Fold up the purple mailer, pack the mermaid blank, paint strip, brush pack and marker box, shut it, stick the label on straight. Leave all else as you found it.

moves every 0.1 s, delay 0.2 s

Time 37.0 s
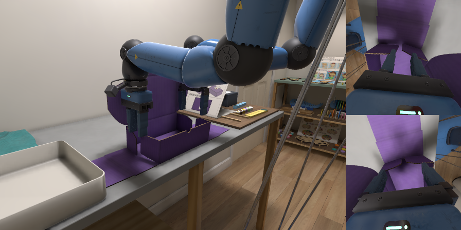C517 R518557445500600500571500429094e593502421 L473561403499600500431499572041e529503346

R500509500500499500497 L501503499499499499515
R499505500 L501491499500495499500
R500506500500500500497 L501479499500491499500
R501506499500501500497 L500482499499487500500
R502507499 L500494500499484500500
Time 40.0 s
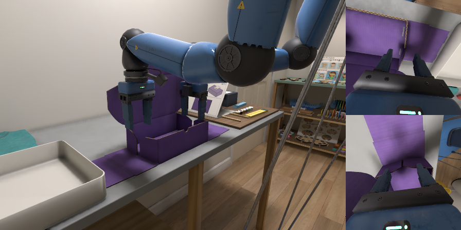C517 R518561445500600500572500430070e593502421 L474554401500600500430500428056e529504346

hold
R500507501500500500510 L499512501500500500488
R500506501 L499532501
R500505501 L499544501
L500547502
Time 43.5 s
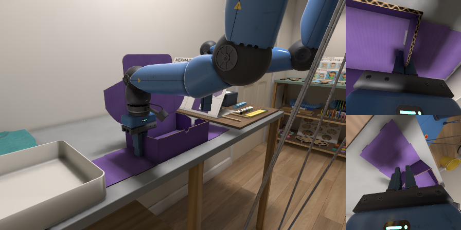C517 R533557456493597475526478406000e601503423 L474579403500600500430500429007e529503346

R513505509493515500500
R514505509493516499500
R514505509492516499500
R513504509492516500500
R513504509493516500500
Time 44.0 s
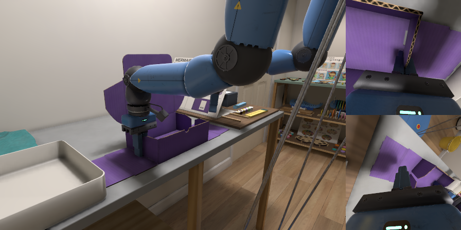C517 R540560461484592464497463407000e604503424 L474579403500600500430500429007e529503346

R513505509493516500500
R512505509493516500500
R512504509492515500500
R513505510492515499500 L500501500501500499500
R513505510493516499500 L500501500502500498500
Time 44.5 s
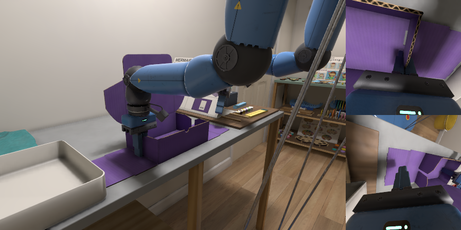C517 R548563466472586457470450419000e607504424 L474579403500600500430500429007e529503346

R513505510493516500500 L500501500503500497500
R513506510493515500500 L500500500504500496500
R511512509493513500500 L500501500504500495500
R508518507495511500500 L500501500504500496500
R505518504497506500500 L500501500503500497500
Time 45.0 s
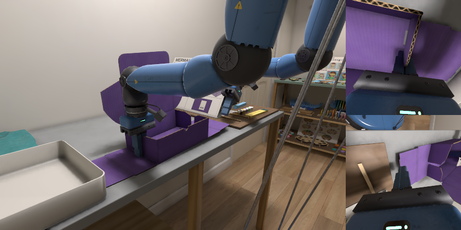C517 R555567472459580455448440439000e609503426 L474579403505600506430508429007e528503346

R501514501499502500500
R500507500
R500502499501500499500 L500501500501500499500
hold
R500500500
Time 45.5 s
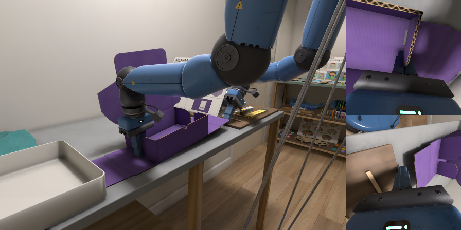C517 R556573473457579456445438444000e609503427 L474578403507599508430511429007e528503346

R498500499499500501500
R490499491497500503500
R482496482495500505540
R481483480492500507540 L500501500498500501500
R482469482491500509540 L500501500497500503500
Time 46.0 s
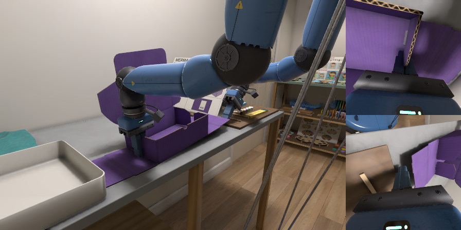C517 R552572469454575453447434447000e609503426 L474578403507599508430511429007e528503346

R482471483490500511540 L500501501496500504500
R482479482489500511540 L500501501496500504500
R480487479493500507540 L500501501497500503500
R475492476497500502540 L500502500497500502500
R465495475499500500533 L500504499
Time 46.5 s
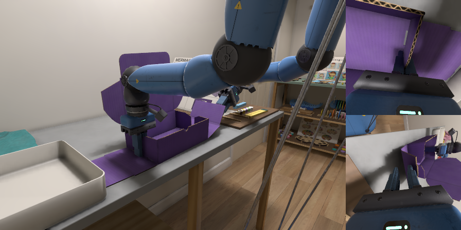C517 R542560458443558442459418459039e609504423 L474578403502600502430503429007e529503346

R456498477 L500507498
R454501480501500500500
R457502482502500498500 L500507499
R465503483506500494500 L500507499500500500500
R473505485510500491500
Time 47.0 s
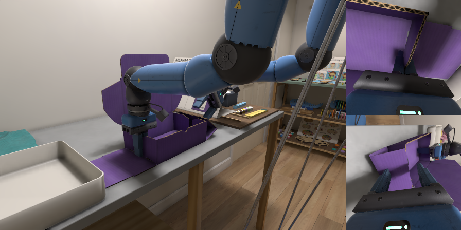C517 R521559446445560442457420457072e605503423 L474579403500600500430500428007e528503347

R484503491513500489500 L501507500
R492503495513501488500
R496504497513501488500
R497506498513500487500
R497508499513500487500
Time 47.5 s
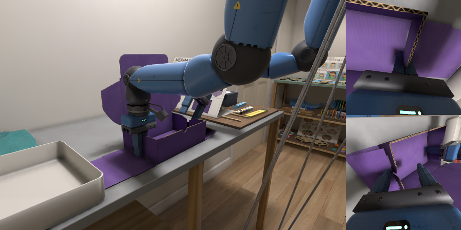C517 R513561441459581458443441443072e602503422 L474579403500600500430500429007e528503347

R498510499513500487490
R499513501513500487500
R500517502513500487480
R501520503513500487500
R502522504513500489492
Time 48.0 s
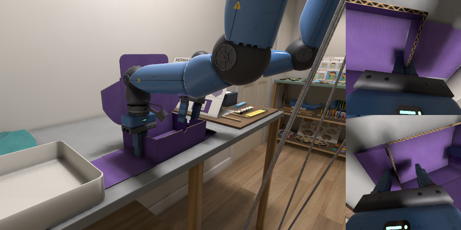C517 R512567441484597484432477431051e595502421 L474579403500600500430500429007e528503347

R502518505515500495500
R500512505516500502500
R499506505515501508500
R498502505513501512460
R499501507512500513460
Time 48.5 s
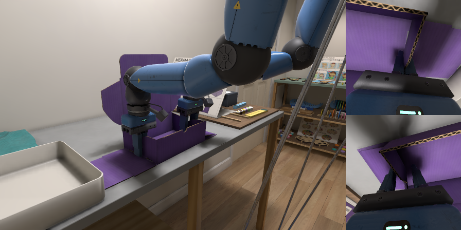C517 R513575443488599512430500429043e596502418 L474579403500600500430500429007e528503347

R499500507511499513470
R501501508508500510500
R503501508505500507500
R503501506503501504500
R503502505
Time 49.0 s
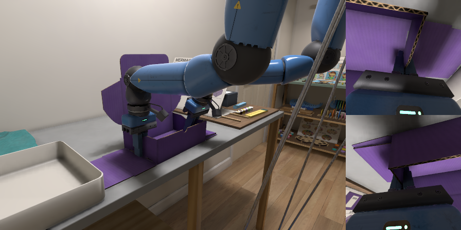C517 R514574446470591528431500427007e608504415 L474579403500600500430500429007e528503347

R503502505
hold
hold
hold
hold
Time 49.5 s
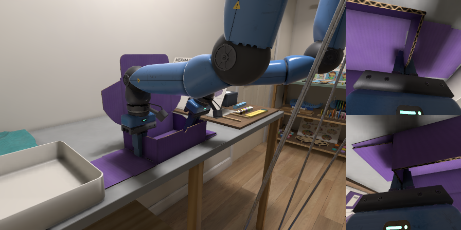C517 R514573447470591529431500428006e608504415 L474579403500600500430500429007e528503347

L501507499
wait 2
R502502503501501501512
R501501503
R501499503
R501494503500500500500
R502476502496500496500
R503458500491501492482
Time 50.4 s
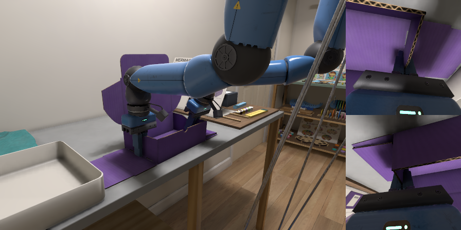C517 R514573447470591529430500428006e609504415 L474579403500600500430500429007e528503347

R505453502488500491500
R509458505486499493500
R517475511485498500500
R524492517484498506500
R527501520484498509500
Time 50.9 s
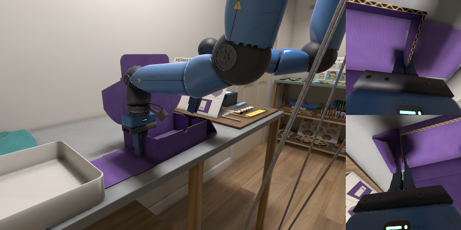C517 R518552449480597511431493428000e606504417 L474579403500600500430500429007e529503347

R527503520485498510500
R525504519485498510500
R524506517485498509500
R524508516485498509500
R522510515486498510500
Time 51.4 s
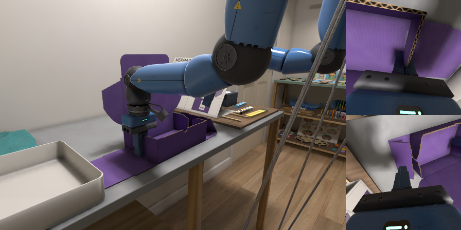C517 R534553459463591480438460432000e612504415 L474579403500600500430500429007e528503347

R520513513486498509500 L500504498501500499500
R519516510485498508500 L500501498503500497500
R518517509485498509500 L500501499504500495500
R517518507485498509500 L500501499505500495500
R514520505487498507500 L500501499505500495500
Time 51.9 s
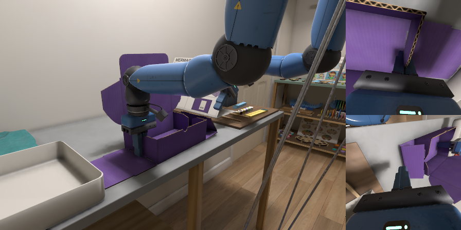C517 R546560466449573455451432446000e610504423 L474578403502600503430504429007e529503346

R510522502490499505500 L500501499505500495500
R503522499 L500501500503500496500
R498520497499500500500 L500502500502500497500
R498512497
hold
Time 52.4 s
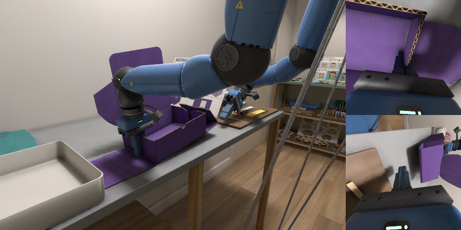C517 R551571468443557441460418459000e607502435 L474578403509599510431514429007e528503346

R500501500
hold
hold
hold
R481501488500499500500 L500502500500500499500
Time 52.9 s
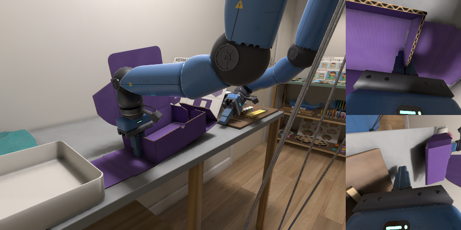C517 R551573467443557441460418459000e607502435 L474578403510599511431515430007e528503346

R463502476500498500500
R461501474500498500500
R466499479
R473495485
R481491491
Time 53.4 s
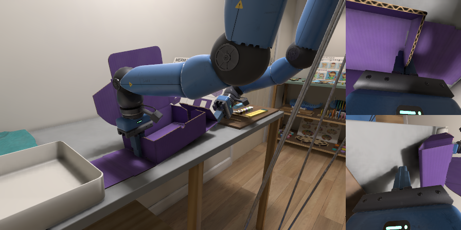C517 R537574458444558440461418458000e604502432 L474578403510599511431515430007e528503346

R488489495 L501502500498500501500
R493490497 L501502500496500503500
R494493498 L501502500495500504500
R493497498 L501502500494500505500
R494500498 L501502500494500505500
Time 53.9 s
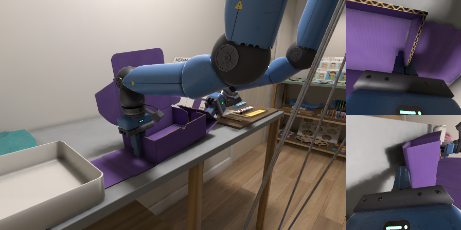C517 R529569454444558440461418458000e603502429 L474578403506600506430508429007e528503346

R494501497 L500502500495500505500
R495501497 L500505500
L500507499
L499508499
R499500500
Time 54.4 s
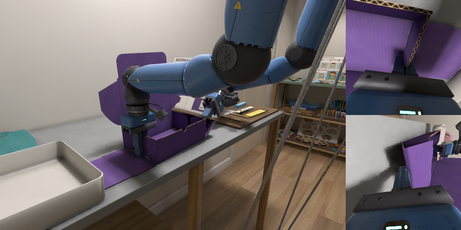C517 R527569453444558440461418458000e602502430 L475578403501600501430502428007e528503347

L499507498
hold
R498499499
R492494496
R485490493
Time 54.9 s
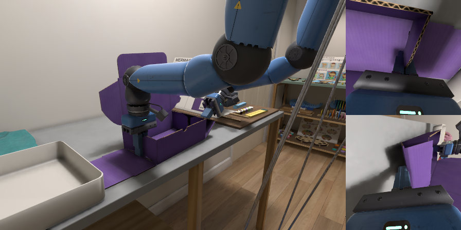C517 R527569453444557440461418458000e602502430 L475578403501600501430502429007e528503347

R483489493
R484490494500500500540
R488490496500500500540
R493489498500500501540
R496490499499500501540
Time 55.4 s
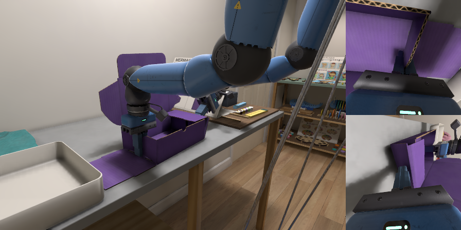C517 R519564449445558440461419457006e601502428 L474579403501600501430501428007e528503347

R497492499499500500540
R497494499500500499537
R496495499
R496496499
R496496498
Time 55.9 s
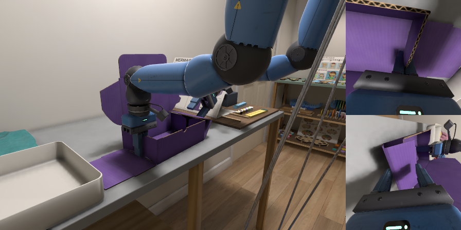C517 R518559449445558440461418458070e602502427 L474579403500600500430500428007e528503347

R494499494
R492503489502500498500
R487505486507500494500
R483504486511500490500
R486503489513500488500
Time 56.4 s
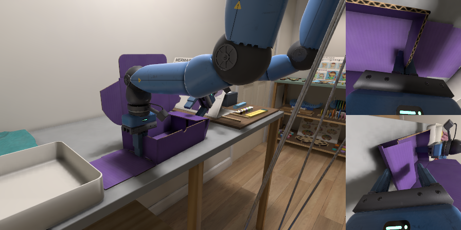C517 R514559445447563443457422454072e602503425 L474579403500600500430500428007e529503347

R491503494514500487500
R494504497514500487500
R495505498514500488497
R496507498514500488500
R497509499514501487500
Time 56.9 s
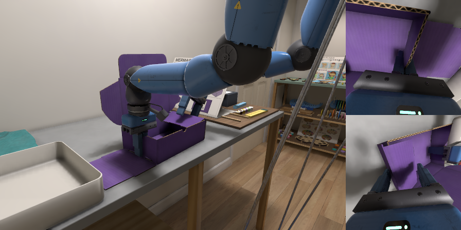C517 R510561441466587463442450436072e598503423 L474579403500600500430500428007e528503347

R499513500514501487490
R500518502513500487480
R502522503513500487500
R502524503513500489492
R501519504514500496500
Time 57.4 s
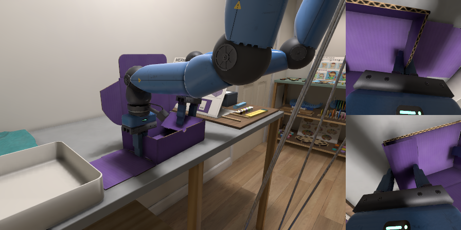C517 R510568442487598486433481428052e593502422 L474579403500600500430500428007e528503347

R499512504516500503497
R499506504515501508490
R497502503513501512460
R498501504512500514490 L501507499
R499501506513500513490
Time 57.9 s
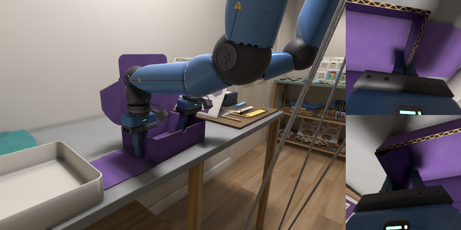C517 R511574444486598514432500427033e594502419 L474579403500600500430500428007e528503347

R501501507511501509490
R502502507508501505490
R503502507505502502491
R503502507503502500491
R503502507503501499492
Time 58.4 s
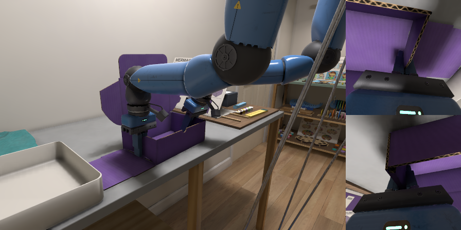C517 R511573446467591527433497426016e607504415 L474579403500600500430500428007e528503347

R503502507503501499492
R503502506502501499492
hold
hold
hold
R501500505502500499500
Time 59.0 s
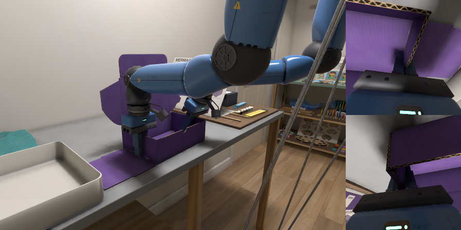C517 R511573447467590528433498426015e607504415 L474579403500600500430500428007e528503347

R500498504
R500498503501500499500
R500499503
R500499503
hold
hold
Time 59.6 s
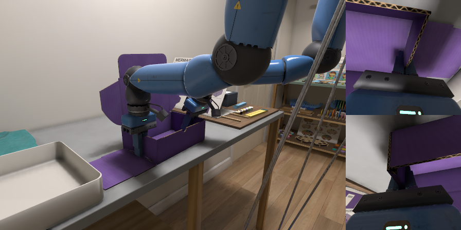C517 R511573447467590528434499425014e607504415 L474579403500600500430500428007e529503347

R499507505501500499508
R498513506
R499515505
R499519505
R500521505500501499500
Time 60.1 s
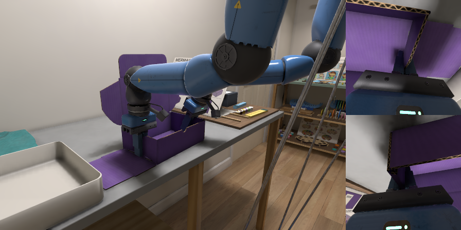C517 R511573447467590528434499425014e606504415 L474579403500600500430500428007e528503348

R501515504500501499512
R502514506506501494500
R503511507511500492500
R501511506509501494500
R500511504504501498500
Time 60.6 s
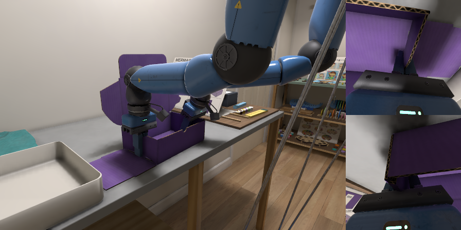C517 R512576448474590534435509425028e603504416 L474579403500600500430500428007e528503347

hold
hold
R497506501497502505500
R496500499492502509472
R497497500495501507500
